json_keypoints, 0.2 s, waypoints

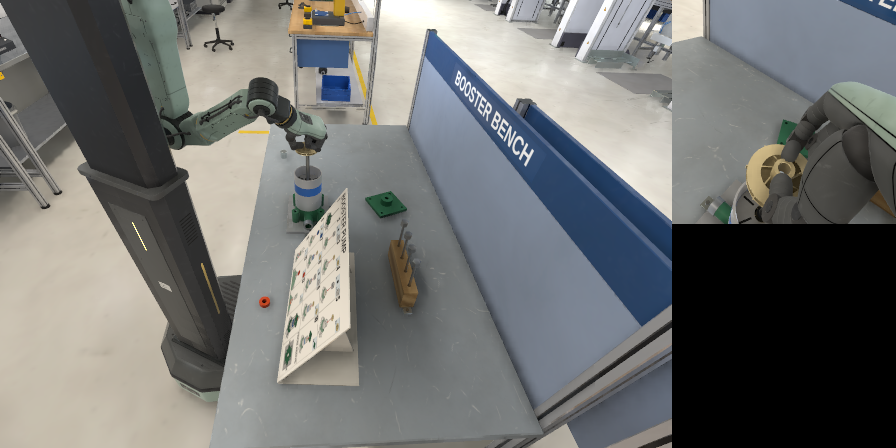R 241 -309 275, 26 19 -95, 66 -75 3, 7, tips 23 37 128, 24 72 131, 8 54 76, -14 51 67. Base. Camera -569 -734 808, 68 26 -68, 40 -92 4
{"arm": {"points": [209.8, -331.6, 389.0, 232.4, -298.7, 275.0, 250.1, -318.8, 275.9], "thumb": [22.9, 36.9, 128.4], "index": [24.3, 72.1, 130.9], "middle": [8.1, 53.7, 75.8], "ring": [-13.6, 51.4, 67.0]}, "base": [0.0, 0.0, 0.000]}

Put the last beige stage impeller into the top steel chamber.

{"arm": {"points": [209.1, -333.8, 384.9, 233.8, -303.4, 271.1, 247.0, -318.4, 271.7], "thumb": [23.1, 41.3, 126.5], "index": [25.3, 66.6, 128.6], "middle": [8.1, 53.2, 76.2], "ring": [-13.6, 51.1, 67.4]}}
